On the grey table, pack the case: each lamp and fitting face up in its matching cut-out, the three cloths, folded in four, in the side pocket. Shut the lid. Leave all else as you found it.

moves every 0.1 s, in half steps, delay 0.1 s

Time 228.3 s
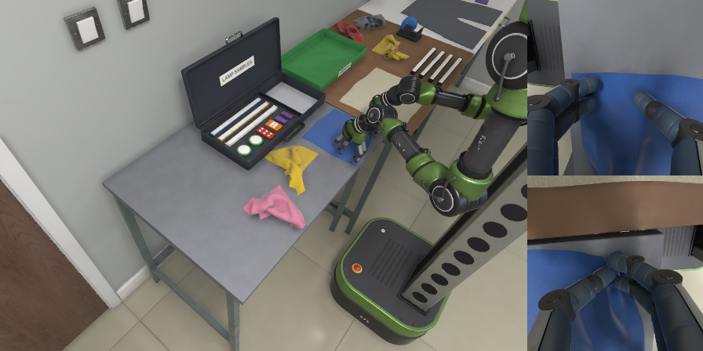C550 R621732514502600498578498438000t500492645i512502646m488503646e716668478 L590732476503600498422504562032t500525645i512476647m488476647e632669386

Lt500496500i500505500m500506500
Lt500496501i500505500m500506500
Lt500496501i500505500m500506500
Lt500496501i500505500m500506500
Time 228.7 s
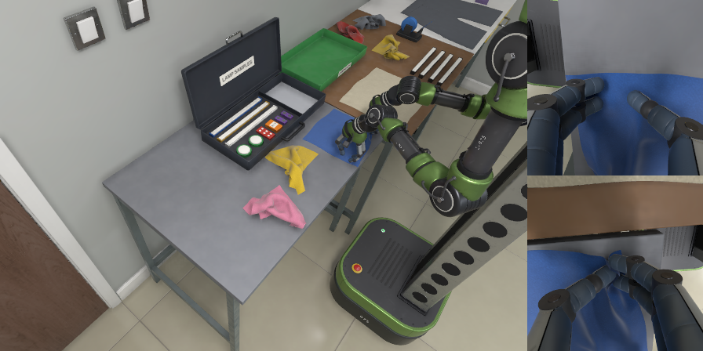C550 R621732514502600498578498438000t500492645i512502646m488503646e716668478 L590732476504600498422504562021t500520645i512482647m488482647e632669386

Lt500495500i500505500m500506500
Lt500495500i500505500m500506500
Lt500495500i500505500m500506500
L501506498t500496501i500505500m500506500
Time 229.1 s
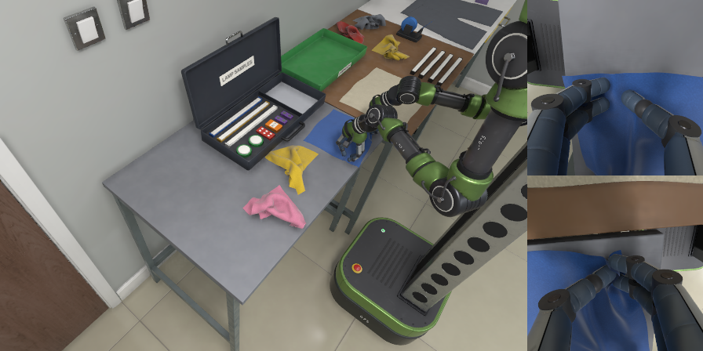C550 R621732514502600498578498438000t500492645i512502646m488503646e716668478 L590732476504600498422504562008t500513645i512488647m488489647e632669386

Lt500496501i500505500m500506500
Lt500496501i500505500m500506500
Lt500496501i500506500m500506500
Lt500495500i500506499m500505499
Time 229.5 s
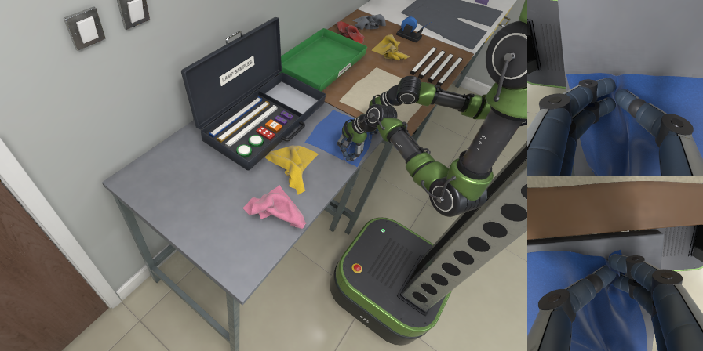C550 R621732514502600498578498438000t500492645i512502646m488503646e716668478 L590732476504600498422505562000t500508646i512493647m488495647e632669386

Lt500499500i500506500
Lt500494497i500505498m500507497
Lt500485492i500511494m500514493
Lt500477487i500517490m500520489
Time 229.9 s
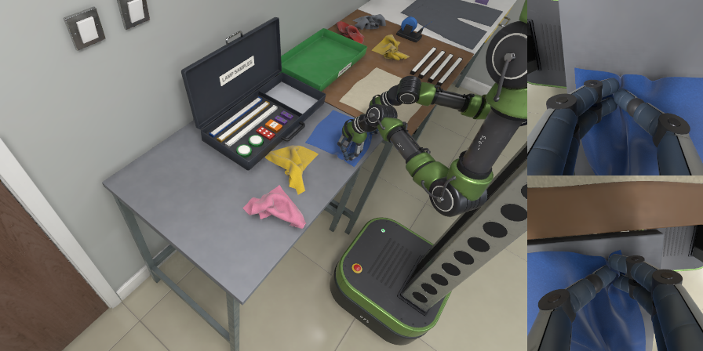C550 R621732514502600499578498438000t500492645i512502646m488503646e716668478 L590732476504600498422505562000t500507646i512496647m488497647e632669386

Lt500476486i500518490m500521489
hold
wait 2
R500500500 L501502496
R500496500 L501496496
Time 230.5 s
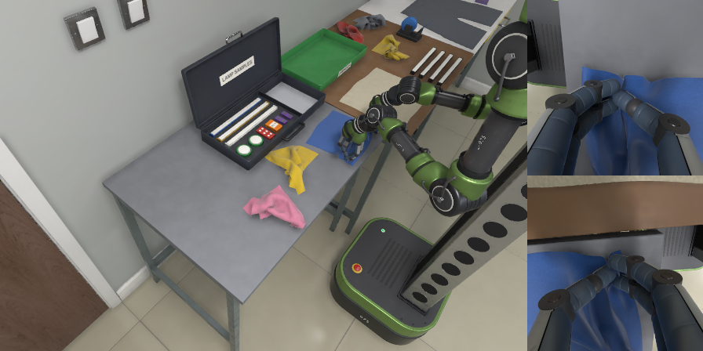C550 R621732514502600498578498438000t500492645i512502646m488503646e716668478 L590732476504600497422505562000t500506645i512496646m488498647e632669386

R498488501 L498488494
R497478503499500498500 L496478495501500502500
R495464504 L495466497
R493456506 L494456500
